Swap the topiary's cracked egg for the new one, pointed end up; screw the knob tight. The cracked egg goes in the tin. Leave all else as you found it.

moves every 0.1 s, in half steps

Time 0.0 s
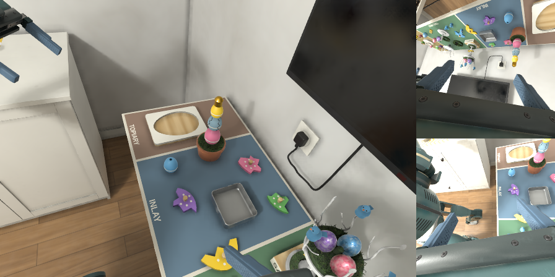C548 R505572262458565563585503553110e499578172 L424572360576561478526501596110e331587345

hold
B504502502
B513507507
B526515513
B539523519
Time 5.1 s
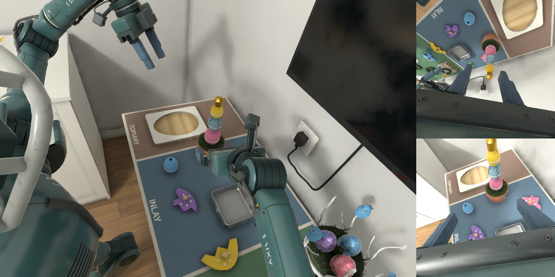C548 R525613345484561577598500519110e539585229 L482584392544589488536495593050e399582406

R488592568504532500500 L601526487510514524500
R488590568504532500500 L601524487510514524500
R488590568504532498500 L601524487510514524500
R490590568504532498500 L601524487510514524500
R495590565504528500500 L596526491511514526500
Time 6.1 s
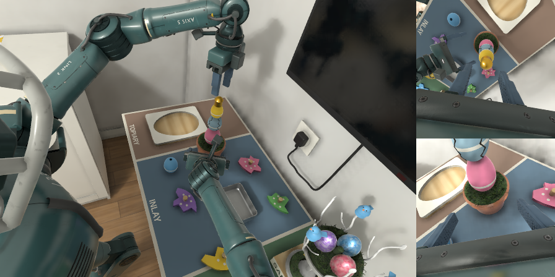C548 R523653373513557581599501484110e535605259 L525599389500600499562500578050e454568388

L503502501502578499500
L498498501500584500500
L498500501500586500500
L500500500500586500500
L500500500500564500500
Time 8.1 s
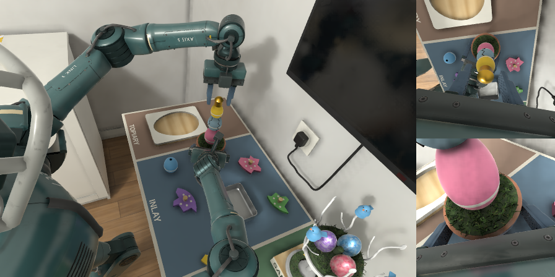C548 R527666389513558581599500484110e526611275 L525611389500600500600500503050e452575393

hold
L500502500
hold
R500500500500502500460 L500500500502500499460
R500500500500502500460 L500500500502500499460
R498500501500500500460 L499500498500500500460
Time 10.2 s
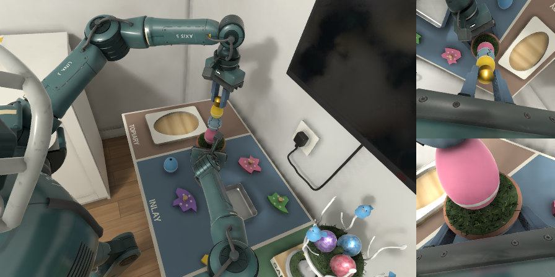C548 R526666389514558581599500483095e526612274 L525611389500600500426500567026e451569391

L500498500500384500500
L500498500500384500500e498482490
L500498500500384500500
L502498499502384499500
L502498499502386499500
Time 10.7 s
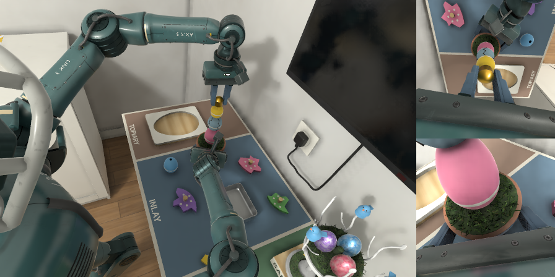C548 R526666389514558581599500483095e526612274 L525611389500600500404500471026e450566389

L502498499501386497500
L500498500501396497500
L500498500501434497500
hold
hold
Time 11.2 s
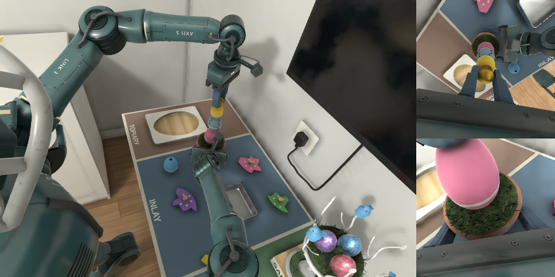C548 R526666389514557581599500483095e526612274 L525611389500600500445500417026e450564388

L503498501500500500511
hold
L500500500502500499500
hold
hold
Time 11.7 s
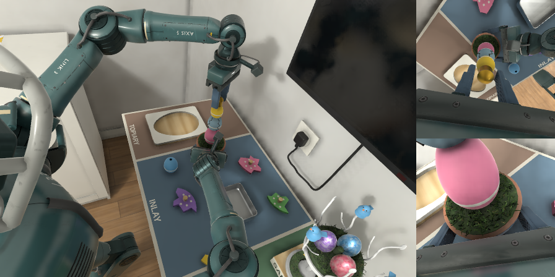C548 R526666389514558581599500483095e526612274 L525611389500600501445501417037e450563388

L500500500500528500500
L500500500500570500500
L500500500500602500500
L500500500500612500500e501508506
L500500500501612502500
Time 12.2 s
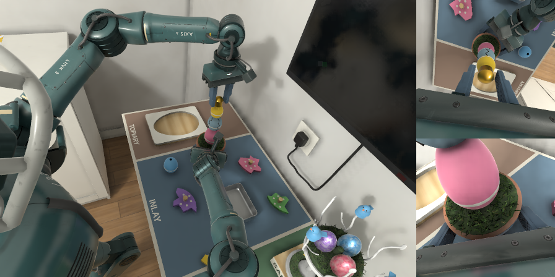C548 R526666389514558581599500483095e526612274 L525611389501600500407501464037e450566389

L500500500501612502500
L500502500501612502500
L500502500500612500500
L500500500500612500500
L498500501501612502500
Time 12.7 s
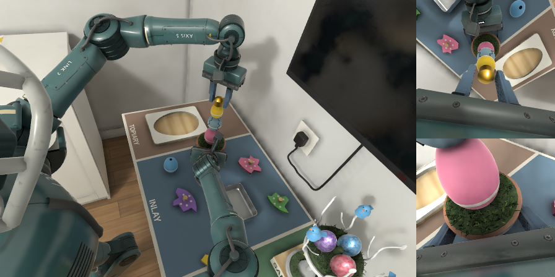C548 R526666389514558581599500483095e526612274 L525611389501600501419500559037e451569391

L500500500501612502500
L500500500498612501500e501506502
L500500500498612501500
L500500500500612500500
L500500500500614500500
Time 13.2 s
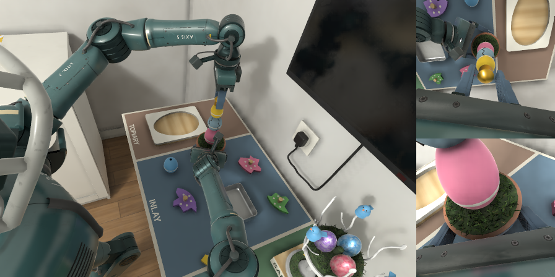C548 R526666389514558581599500483095e526612274 L525611389500600500506500600037e451571392

L500500500500614500500
L500500500501612502500
L500502500501612502500
L500500500500612500500
L500500500500612500500e499504503
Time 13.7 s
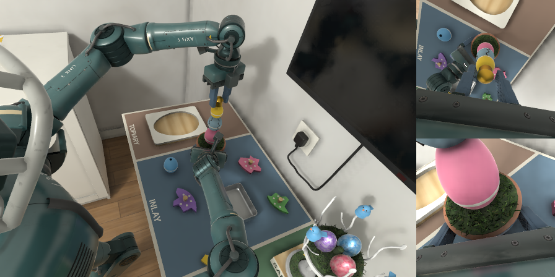C548 R526666389514558581599500483095e526612274 L525611389500600501587500549037e452574393

L500500500500612500500
L500500500501612502500
L498502501501612502500
L500500500498612501500
L500500500498612501500
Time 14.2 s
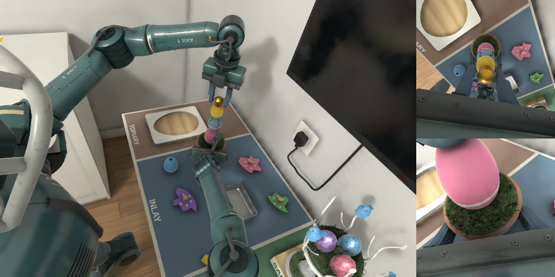C548 R526666389514558581599500483095e526612274 L525611389500600501588500453037e452576394

L500500500500612500500
L500500500500586500500e500498500
L500500500501542502500
hold
hold
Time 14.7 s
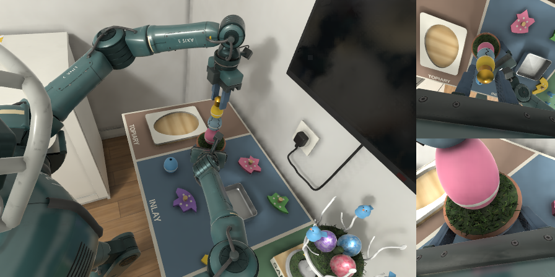C548 R526666389514558581599500483095e526612274 L525611389500600501547501412037e453576394

L500500500500500500463
L500500500
hold
hold
hold
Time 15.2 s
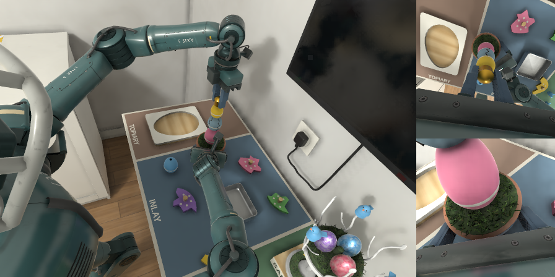C548 R526666389514558581599500483095e526612274 L525611389500600501547501412026e453576394

L500500500499472498500
L500500500499428498500
L500500500499398498500
L500500500499388498500
L500500500499388498500
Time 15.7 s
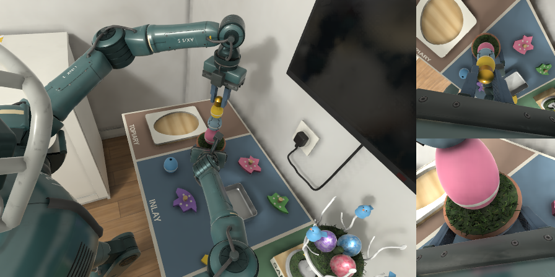C548 R526666389514558581599500483095e526612274 L525611389500600500590500456026e453576393

L500500500501388497500
L500500500501388497500e495486498
L500500500501388497500
L502500499501388497500
L502500499501386497500
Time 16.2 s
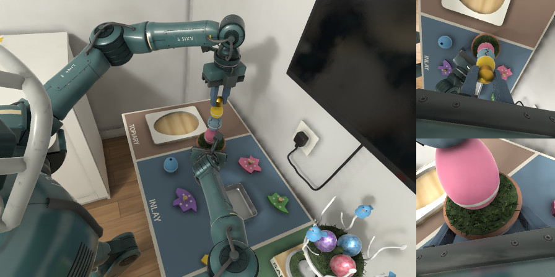C548 R526666389514557581599500483095e526612274 L525611389500600500586500551026e452574393

L503500501501386497500
L501500502501388497500
L500500500501388497500
L500498500504388498500e494484496
L500498500502388499500
